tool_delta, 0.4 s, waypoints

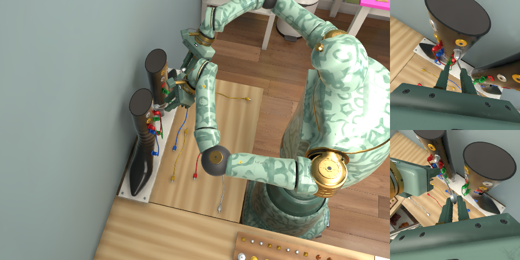R -15 1111 861, -46 82 -35, -60 0 80, 12. L -77 1157 738, -60 80 -7, -12 0 99, 26. Base. Camera 1459, 1 88 48, 100 -2 0

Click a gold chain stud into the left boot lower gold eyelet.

R527474523489504532488 L431507534462498552500 B500500500
